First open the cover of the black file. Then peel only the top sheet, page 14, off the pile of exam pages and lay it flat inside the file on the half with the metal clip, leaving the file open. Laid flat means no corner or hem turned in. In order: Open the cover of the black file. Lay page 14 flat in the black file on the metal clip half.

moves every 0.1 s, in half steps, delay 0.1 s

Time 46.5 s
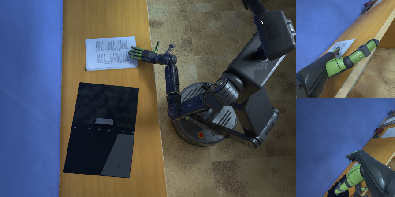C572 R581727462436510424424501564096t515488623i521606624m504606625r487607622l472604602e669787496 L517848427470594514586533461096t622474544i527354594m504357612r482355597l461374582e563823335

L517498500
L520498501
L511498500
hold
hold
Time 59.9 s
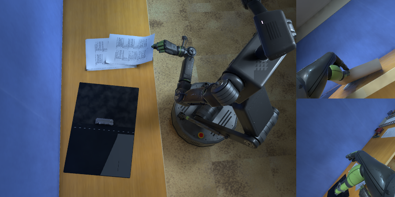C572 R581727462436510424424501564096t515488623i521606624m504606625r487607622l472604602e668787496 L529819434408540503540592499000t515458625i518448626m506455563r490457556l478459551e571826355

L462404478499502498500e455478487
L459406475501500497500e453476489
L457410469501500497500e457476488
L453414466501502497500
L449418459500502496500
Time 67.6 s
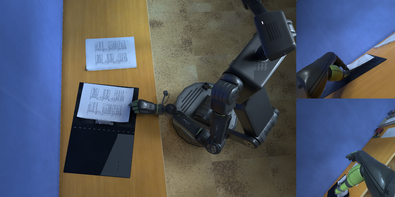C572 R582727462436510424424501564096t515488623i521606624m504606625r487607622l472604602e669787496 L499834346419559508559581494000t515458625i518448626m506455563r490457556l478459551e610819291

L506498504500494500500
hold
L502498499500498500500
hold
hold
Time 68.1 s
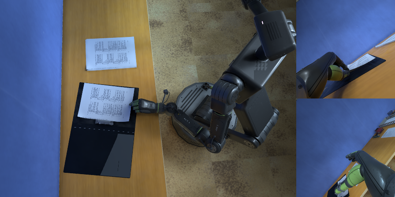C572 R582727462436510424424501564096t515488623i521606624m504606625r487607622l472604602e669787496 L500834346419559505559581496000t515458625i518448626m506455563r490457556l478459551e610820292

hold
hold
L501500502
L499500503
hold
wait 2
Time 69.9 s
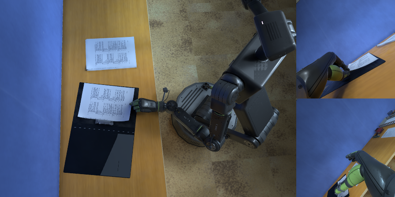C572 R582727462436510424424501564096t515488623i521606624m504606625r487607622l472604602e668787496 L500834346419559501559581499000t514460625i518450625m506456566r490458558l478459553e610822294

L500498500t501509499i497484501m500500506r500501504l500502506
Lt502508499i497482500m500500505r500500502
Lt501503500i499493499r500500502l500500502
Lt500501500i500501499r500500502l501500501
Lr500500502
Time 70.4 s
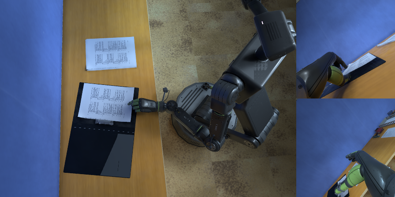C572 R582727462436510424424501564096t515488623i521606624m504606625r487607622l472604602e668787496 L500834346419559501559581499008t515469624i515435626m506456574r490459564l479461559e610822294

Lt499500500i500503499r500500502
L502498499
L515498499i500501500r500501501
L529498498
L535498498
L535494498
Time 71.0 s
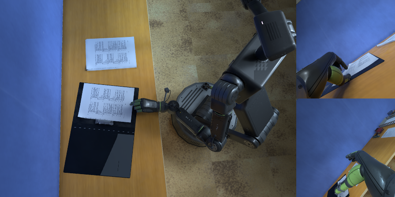C572 R582727462436510424424501564096t515488623i521606624m504606625r487607622l472604602e668787496 L504834346419559501559581499006t515469624i515438625m506456574r490460566l479461559e615821293

L529476498
L525456497e510482481
L518438498e499480475
L515428499e491482476
L509436501e486486480
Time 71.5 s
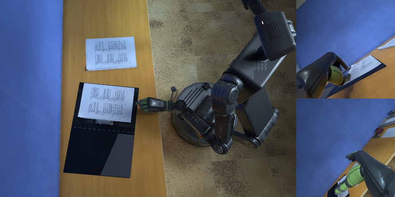C572 R582727462436510424424501564096t515488623i521606624m504606625r487607622l472604602e668787496 L511823345419559501559581499006t515469624i515438625m506456574r490460566l479461559e618816288

L504450500
L502472499
L500490500
hold
hold
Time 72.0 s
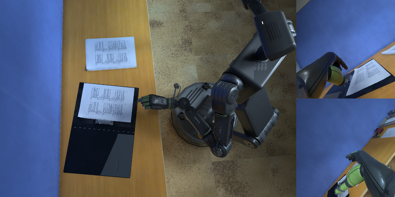C572 R582727462436510424424501564096t515488623i521606624m504606625r487607622l472604602e669787496 L512814345419559501559581499006t515469624i515438625m506456574r490460566l479461559e616815286

hold
hold
hold
hold
hold
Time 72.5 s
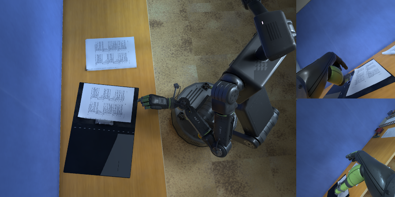C572 R582727462436510424424501564096t515488623i521606624m504606625r487607622l472604602e669787496 L512814345419559501559581499006t515469624i515438625m506456574r490460566l479461559e616815286

hold
hold
hold
hold
hold
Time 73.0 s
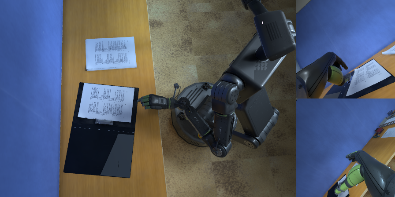C572 R582727462436510424424501564096t515488623i521606624m504606625r487607622l472604602e669787496 L512814345419559501559581499006t515469624i515438625m506456574r490460566l479461559e616815286

done
